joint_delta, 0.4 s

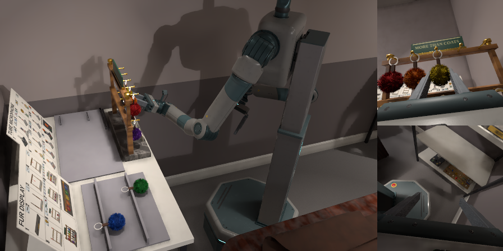R joints -32 10 -14 125 -150 69 -68, 260 -65 741, 24 55 -80, 96 -22 14, 128. L joints 20 15 -37 77 -98 -83 100, 678 335 1025, 58 65 50, 74 -67 0, 55. Torso joints 831. Base. Camera -236 1556 1828, 35 -76 -54, -90 -44 5

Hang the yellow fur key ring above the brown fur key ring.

L499500500499500499502513 B500500500
